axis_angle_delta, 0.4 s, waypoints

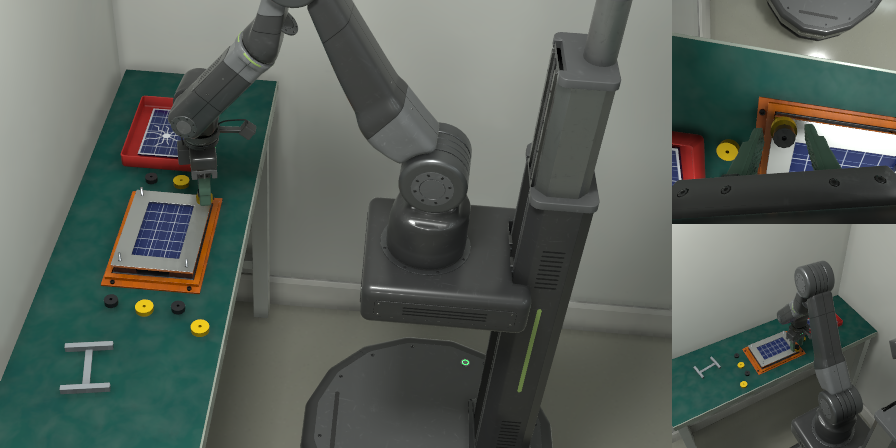R 488 -102 56, 0 0 -100, -24 97 0, 46. Base. Camera 167 1401 1376, 3 -74 -68, -100 -8 4

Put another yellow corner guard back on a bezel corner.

position: 0.1 0.1 1.4; rotation: 0.00 0.01 1.00 8.1
base: 0.0 0.0 0.0
